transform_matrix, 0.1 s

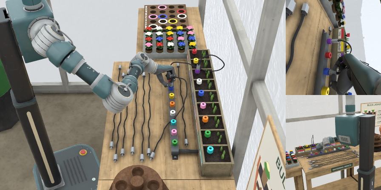R 594 -182 58, 30 -56 -77, 90 44 2, 3, tips 15 34 107, 18 59 108, 6 45 63, -10 43 56, -22 42 50. Base. Camera -40 -1353 1192, 28 69 -67, 92 -40 -3
matrix: -0.328 0.897 0.297 0.594 0.697 0.442 -0.564 -0.182 -0.637 0.022 -0.770 0.058; gripper: 0.003; thumb: 0.015 0.034 0.107; index: 0.018 0.059 0.108; middle: 0.006 0.045 0.063; ring: -0.010 0.043 0.056; little: -0.022 0.042 0.050
base: 0.000 0.000 0.000

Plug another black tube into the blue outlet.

matrix: -0.334 0.897 0.291 0.591 0.696 0.443 -0.565 -0.181 -0.635 0.014 -0.772 0.052; gripper: 0.000; thumb: 0.019 0.049 0.098; index: 0.022 0.041 0.098; middle: 0.006 0.045 0.062; ring: -0.011 0.042 0.056
